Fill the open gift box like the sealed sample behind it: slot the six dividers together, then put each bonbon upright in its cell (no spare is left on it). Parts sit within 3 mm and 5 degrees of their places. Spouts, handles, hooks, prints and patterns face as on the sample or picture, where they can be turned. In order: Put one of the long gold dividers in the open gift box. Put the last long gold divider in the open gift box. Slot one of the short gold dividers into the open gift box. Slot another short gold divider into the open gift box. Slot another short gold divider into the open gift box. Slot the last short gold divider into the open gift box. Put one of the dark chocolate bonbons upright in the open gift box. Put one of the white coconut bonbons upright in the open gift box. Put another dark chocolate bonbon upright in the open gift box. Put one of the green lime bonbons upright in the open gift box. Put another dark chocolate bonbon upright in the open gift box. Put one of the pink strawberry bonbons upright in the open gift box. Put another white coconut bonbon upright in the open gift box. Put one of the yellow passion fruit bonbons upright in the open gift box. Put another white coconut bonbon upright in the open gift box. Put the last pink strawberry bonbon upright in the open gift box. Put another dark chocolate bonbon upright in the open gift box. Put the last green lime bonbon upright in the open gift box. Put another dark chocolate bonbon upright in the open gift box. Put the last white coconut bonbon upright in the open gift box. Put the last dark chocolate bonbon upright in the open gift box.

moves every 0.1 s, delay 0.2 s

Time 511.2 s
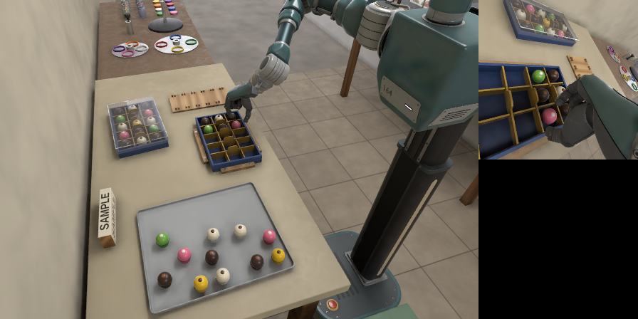C543 R501659473497600501410497543026t513517624i515572625m507544566r490542559l478541553e555579533

R503500441500495500500l501499503
R504500442500494500500i500499500m500500502r500500502l501499503
R505499443500494500500r500500502l500500502
R504499442500494500500l500500501
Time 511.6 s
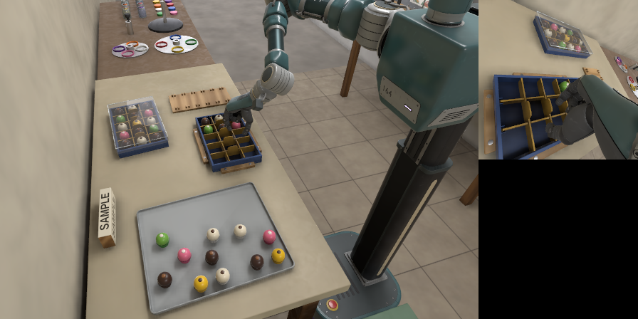C543 R501657454497600501407497537022t515521624i515573625m507543573r490541563l479540558e535578520

R503500442500495500500r500499501
R503500442500495500500m499500501r500499501
R504499442500494500500
R504499442499494500500
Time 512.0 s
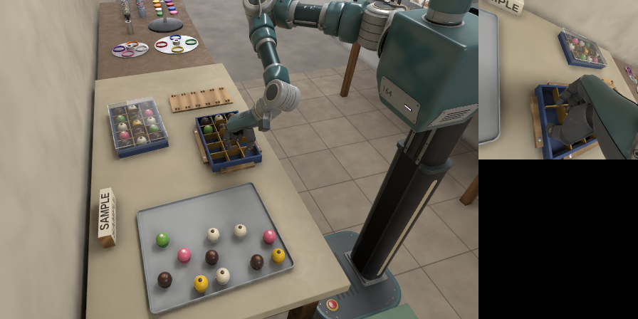C543 R502657428497600501404497529021t515521624i515572625m507543573r490541565l479539559e519581499

R504499442499494500500
R504500442500495500500
R504499442500495500500
R504499442500494500500
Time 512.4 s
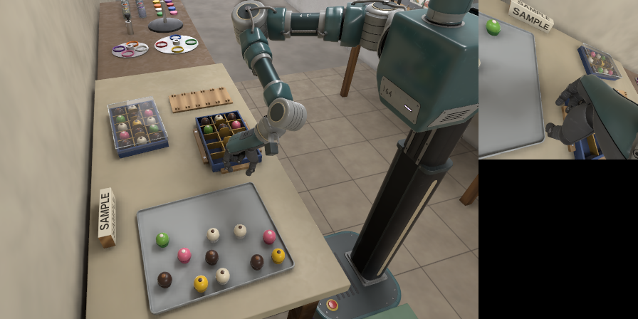C543 R502657408497600500403497523021t515521624i515572625m506543574r490540566l479539559e511583478

R503499443500494500500
R503502445500494500500
R503507449499495500500
R503513461499496500500
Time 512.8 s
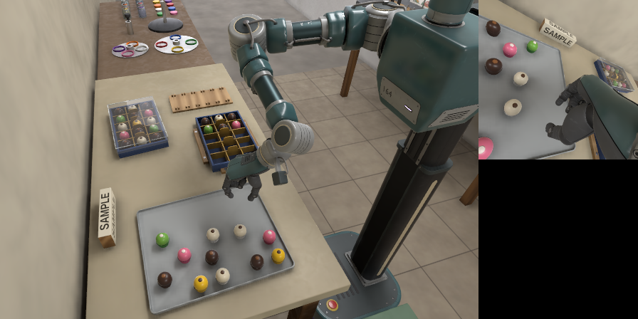C543 R503657382498600501401497514021t515521624i515572625m506543574r490540566l479539559e509585456

R503517479
R501515493
R501508499
hold
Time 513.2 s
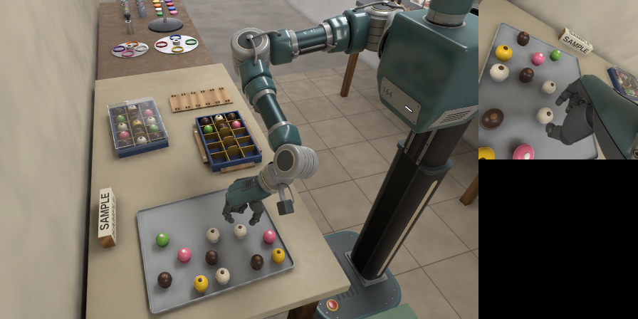C543 R504662368498600501400498510021t515521624i515572625m506543574r490540566l479539559e510589443

hold
R500503499
R499506498
R499510498
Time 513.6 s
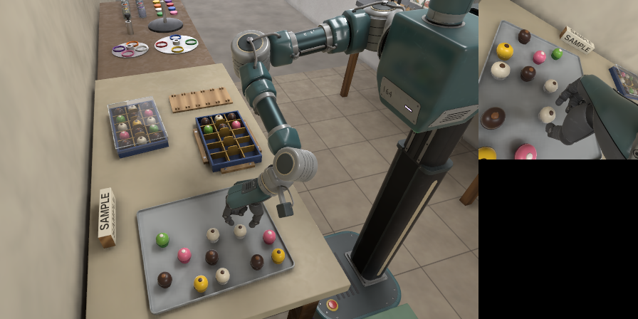C543 R504664368498600500400498510021t515521624i515572625m506543574r490540566l479539559e511590442

R500511499t500502500i500497500
R501510500t500504500i500495500
R502506500t500504500i500495500
R502502499t500504500i500495500
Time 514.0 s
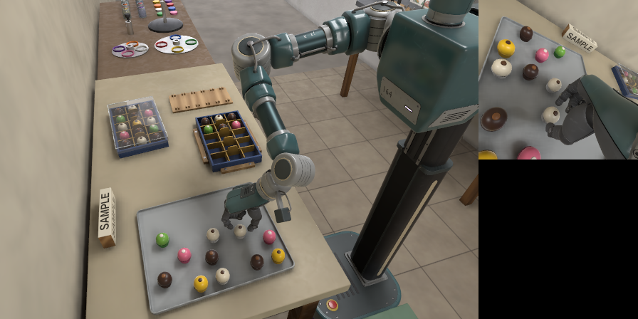C543 R503668368498600500400498510020t515522624i515571625m506543574r490540566l479539559e511592442

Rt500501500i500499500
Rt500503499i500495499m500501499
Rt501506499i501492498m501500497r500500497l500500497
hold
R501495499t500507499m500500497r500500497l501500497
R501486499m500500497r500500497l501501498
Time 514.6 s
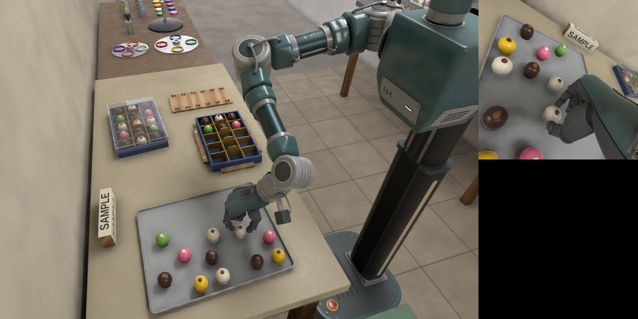C543 R503669368497600500400497510015t515525624i515568626m506543573r490540566l479539559e511593441

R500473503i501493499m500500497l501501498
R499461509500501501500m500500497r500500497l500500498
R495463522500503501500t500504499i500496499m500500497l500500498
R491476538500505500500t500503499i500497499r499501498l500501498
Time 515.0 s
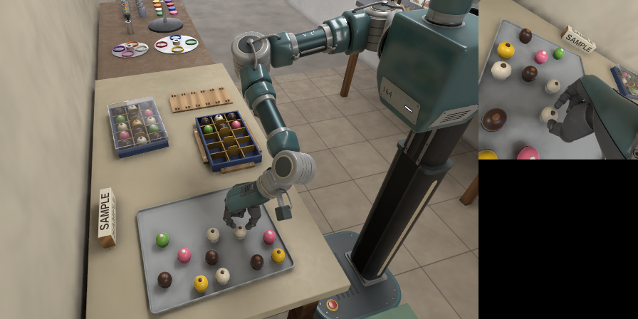C543 R503664368498600500400498510008t515530624i516562624m507543569r491540561l479540555e510590442

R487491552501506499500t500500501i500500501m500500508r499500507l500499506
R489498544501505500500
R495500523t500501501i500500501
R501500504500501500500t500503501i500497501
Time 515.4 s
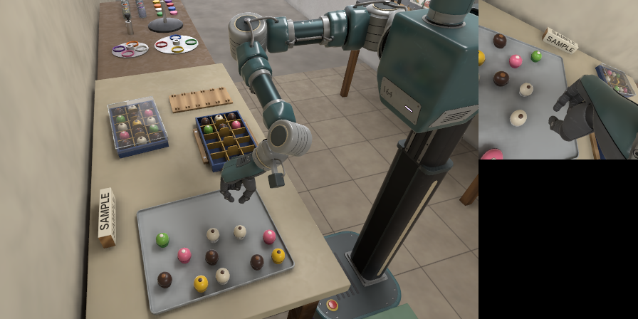C543 R499653381497600500401497515002t515533623i516559624m507543568r490540561l479540554e508582455

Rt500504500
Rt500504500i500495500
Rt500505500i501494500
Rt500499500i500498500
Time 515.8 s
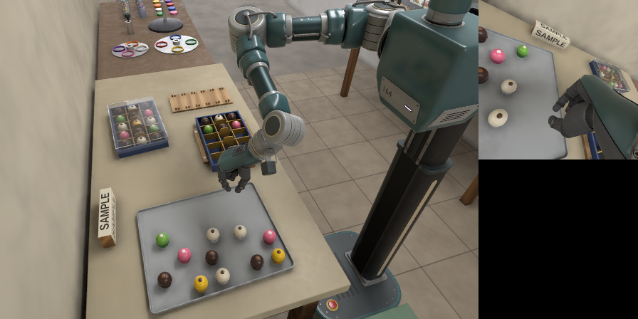C543 R498653387497600500402497518000t515535624i516558626m507543575r490540566l479539560e508582461

R503501493500499500500t500492500i499510499
R505502485500498500500t500486500i499513499
R508504473500497500500t500486500i499517499
R511507463500496500500
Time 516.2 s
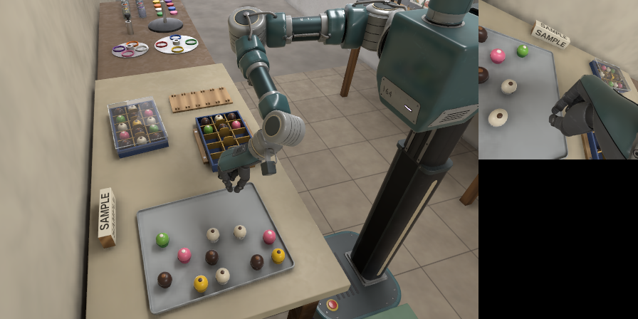C543 R498654387497600500402498518000t515535624i516555626m507543575r490540566l479539560e508582460

R512512459500495500500
R511518463501495500500
R508520476
R505519488
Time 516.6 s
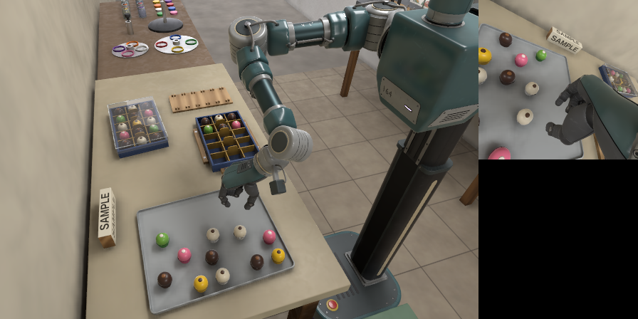C543 R501656374498600500401498512021t515522624i515572625m507543575r490540566l479539560e509585448

R502511497
hold
R501500500
hold
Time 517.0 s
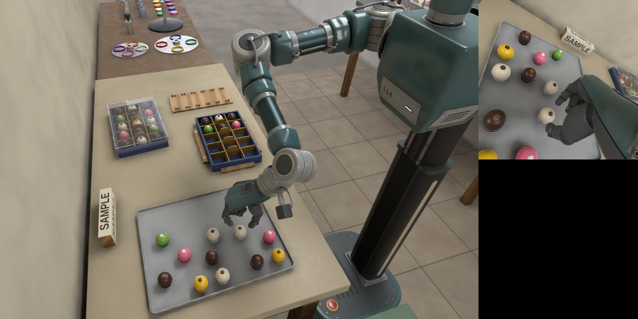C543 R503664368498600501401498510021t515521624i515572625m507543575r490540566l479539560e511589441

hold
R501504499
R500508498499499501500
R500512498
R500511499t500503500i500497500
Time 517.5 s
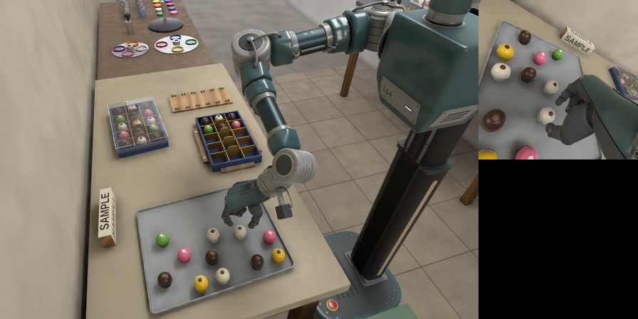C543 R503664368498600501401498510021t515521624i515572625m507543575r490540566l479539560e511589441

R501509499t500505500i500495500
R502506499t500505500i500495500
R502503499t500504500i500495500
R501501500t500501500i500498500
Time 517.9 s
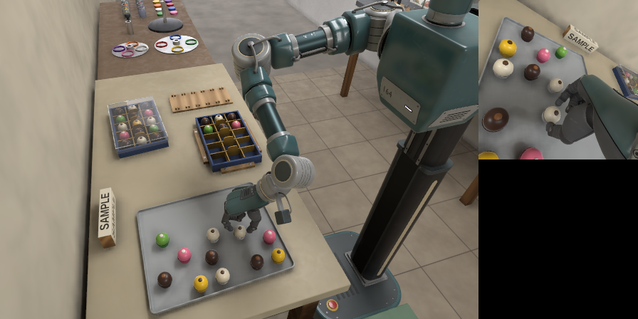C543 R503669367497600500400497509018t515524624i515569626m507543575r490540566l479539560e511592441

Rt500504499i501493498m500500498r500500498l500500499
Rt500506499i501492498m500500497r500500497l501500497
Rt501508498i501492498m500500497
Rm500500497r500500497l501501497
R501499499m500500497r500500497
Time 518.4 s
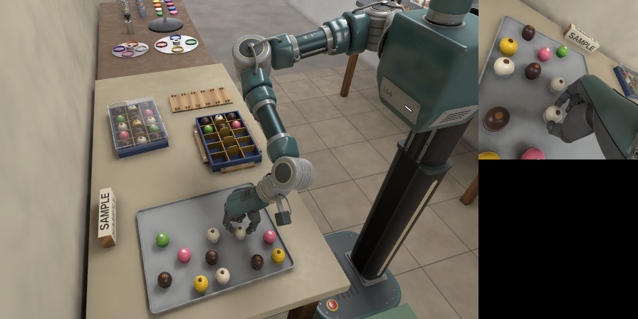C543 R503669367497600500400497509015t515526624i515567625m507543574r490540565l478539559e511592441

R501491499t500507499m500500497r500500497l500500498
R501479500m500500497r500500497l500500498
R500465505500501500500
R498458513500502500500m500500497r500501498l500501498
R493467530500504500500
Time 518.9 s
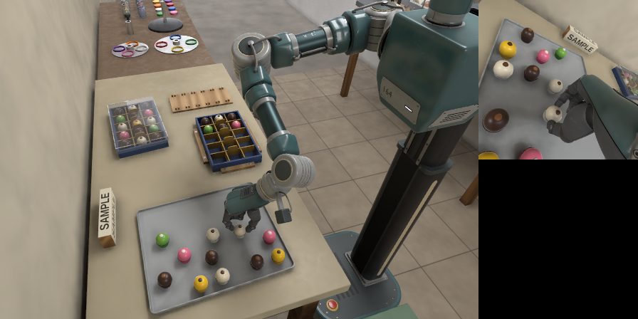C543 R503666367497600500400497509014t515526624i515566625m507544568r490540560l479539554e511590441

R489483546500506500500
R486495557501507500500m500501499r500501499l500501499
R486499558501507500500
R486499557500507500500
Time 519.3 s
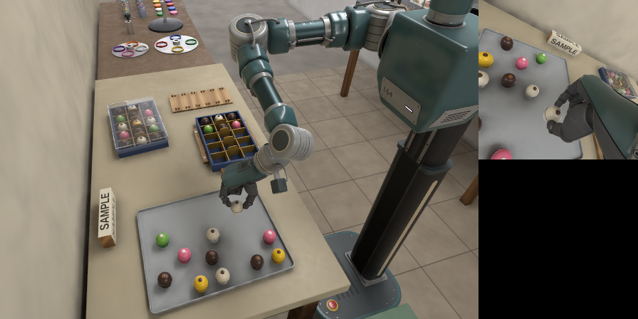C543 R500654378497600500401497514014t515527624i515566625m507544565r490541558l478540553e508582452

R487500556500507500500
R487500556501507500500
R486500556501507500500
R486499557501507500500
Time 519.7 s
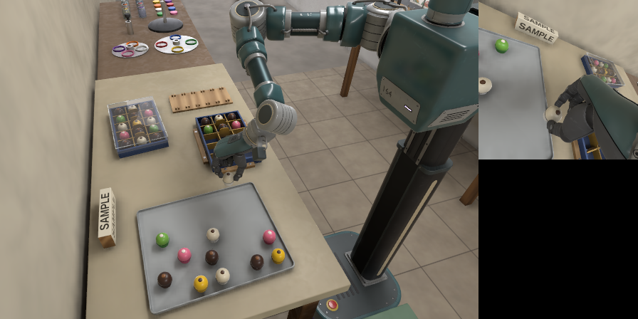C543 R494653401497600500403497524014t515527624i515566625m507544565r490541558l478541552e510580474

R486499557500508500500
R486499556500508500500
R487500556501507500500
R487500556501507500500
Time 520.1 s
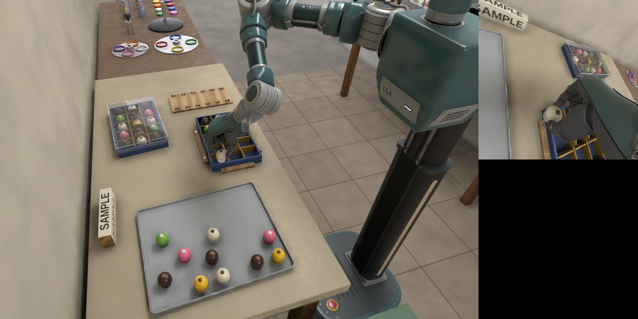C543 R488653425497600501406497533014t515527624i515566625m507544565r490541558l478541552e516578494

R486501555501507500500
R487509550500507500500
R490518541500505500500
R495523524500503501500
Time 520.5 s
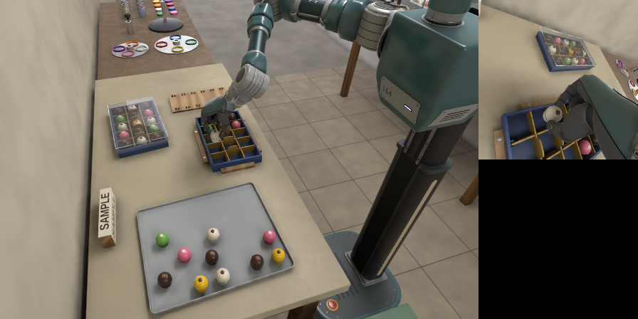C543 R483654448498600501409498542014t515527624i515566625m507544565r490541558l478541552e528578512

R498521509
R501513500
hold
hold
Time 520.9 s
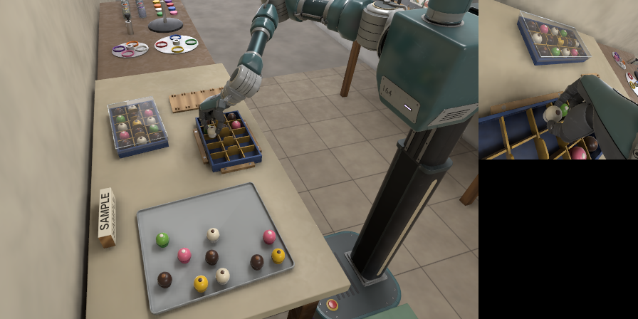C543 R480661459498600501412498547014t515527624i515566625m507544565r490541558l478541552e533580517

hold
hold
Rt502507498r500501500
hold
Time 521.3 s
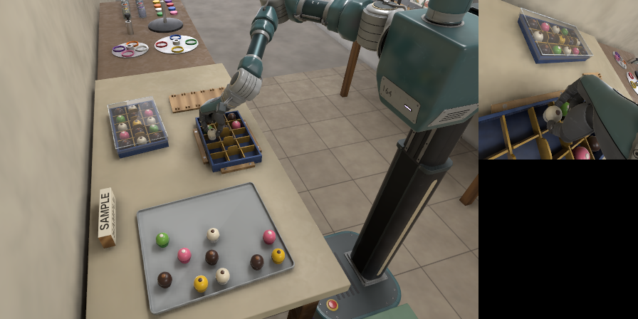C543 R480663459497600501412497547014t515527624i515566625m507544565r490541558l478541552e532581517

R501499498
hold
hold
hold
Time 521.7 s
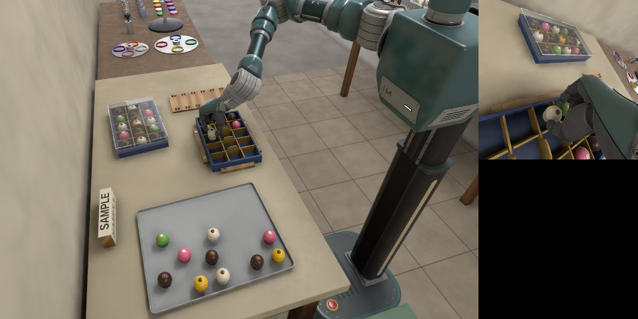C543 R480663459497600501412497547014t516527624i515566625m507544565r490542558l478541552e532581517

R501504499
R501510499
R500513499
R500512500
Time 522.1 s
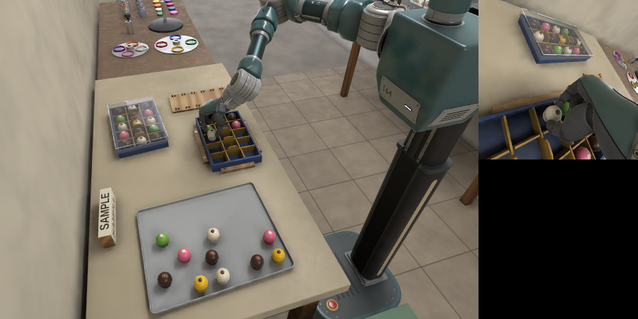C543 R480663459497600501412497547014t516527624i515566625m507544565r490542558l478541552e532581517

R500507500500500500500t499507499
R502503499t499505499i500495499
Rt500502500i500498500
Rt501500500i500501500
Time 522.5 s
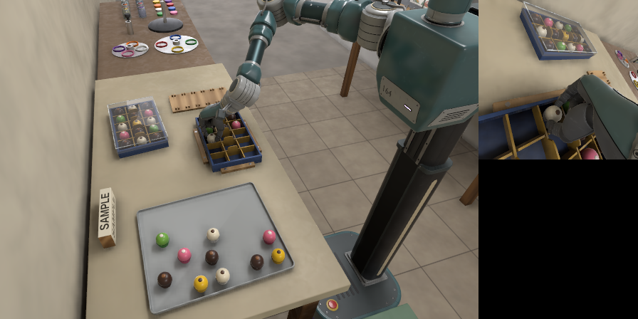C543 R479668459498600501412497547014t516527624i515566625m507544565r490542558l478541552e531583515

Rt501499500i500501500
Rt501498500i501502500
Ri500501500
hold
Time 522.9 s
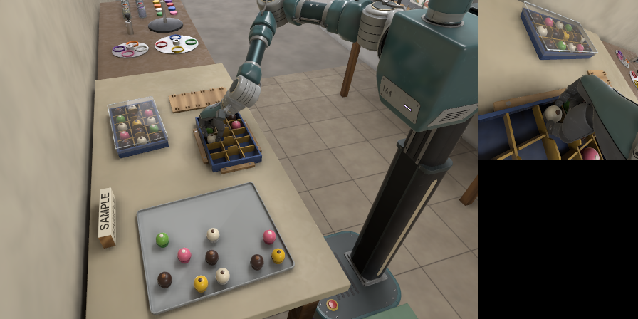C543 R480668459498600501412497547016t516525624i515569626m507544565r490542558l478541552e531583515

hold
Rt500498500
R501498500
R501497500
hold
Ri500501500m500499504r500500502l501498502
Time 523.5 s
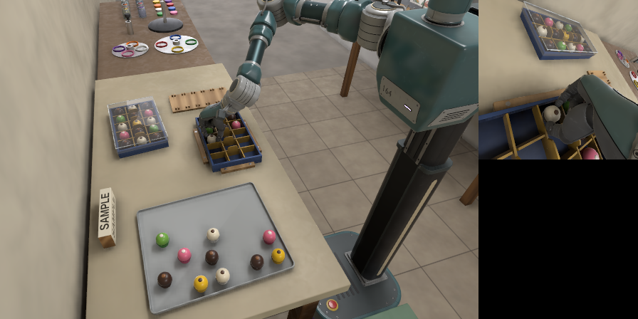C543 R480668459498600501412497547018t516524624i515569626m507544565r490542558l478541552e531583515

Rt499500500m500500506r500500504l501498503
Rm499499507l501498503
Rm499500502r500500503l500500505
R501495499t500499500i500502500m500500502l500500504
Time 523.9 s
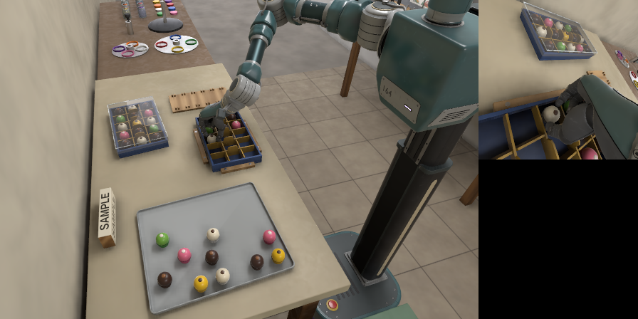C543 R480668459498600501412497547019t516523624i515570626m507544569r490542561l479539554e531583516

R501486499m500500502r500500502
R504477493500498500500m500500502e502490503
R509472482500494500500t500499500m500500502r500499502l500500501e499488500
R516476467500489500500
